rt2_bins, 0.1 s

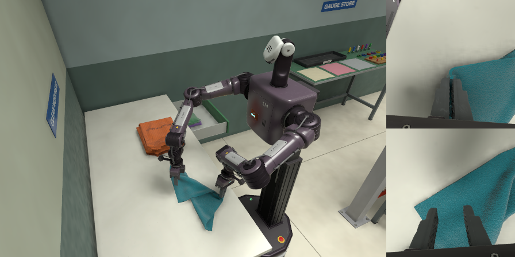R 557 -94 893, 5 3 -100, -55 -83 -5, 33. L 356 60 841, 24 11 -97, 90 36 26, 3. Base. Camera 796 776 1921, -30 -74 -60, -92 39 -3

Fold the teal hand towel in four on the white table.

0 129 137 125 127 130 115 179 128 128 128 128 128 128 251 128 128 128
